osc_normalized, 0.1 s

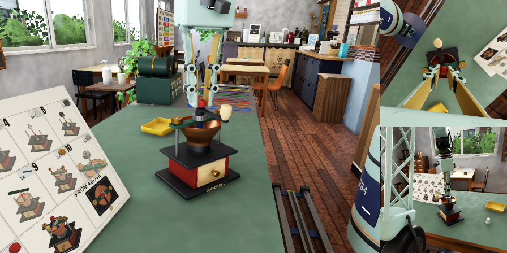R 592 41 232, 0 0 -100, 86 51 0, 25. Camera 503 674 380, 17 -93 -34, -98 -19 2

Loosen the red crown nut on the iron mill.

[0.000, 0.000, 0.000, -0.005, 0.000, 0.243, 0.99]
